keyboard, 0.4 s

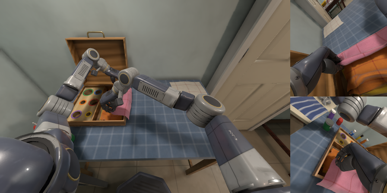R -177 447 328, 0 100 0, -100 0 2, 0, tips 15 45 121, 20 59 124, 4 58 124, -13 56 122, -28 57 109. L -172 452 526, 1 100 0, -99 1 -10, 0, tips 15 -39 125, 22 -52 126, 4 -49 125, -12 -47 122, -28 -49 109. Base. Head 14 46. Camera 533, 0 72 69, 100 0 0

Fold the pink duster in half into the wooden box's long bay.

R> a24 f15 s1 L> a21 f13 s1
